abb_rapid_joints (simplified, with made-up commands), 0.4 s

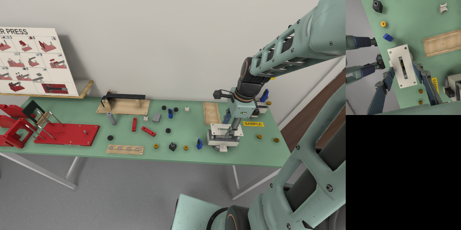R joints -6 11 -1 124 0 44 82, 403 36 137, 0 0 -100, 97 23 0, 57. Torso joints 371. Base. Camera -6 157 653, 61 18 -77, 29 -96 0
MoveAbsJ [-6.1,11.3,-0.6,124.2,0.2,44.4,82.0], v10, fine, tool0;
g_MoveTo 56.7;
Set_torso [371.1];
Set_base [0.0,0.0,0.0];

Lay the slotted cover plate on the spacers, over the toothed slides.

MoveAbsJ [-6.1,12.5,-0.7,124.9,0.3,42.4,82.0], v30, fine, tool0;
g_MoveTo 47.2;
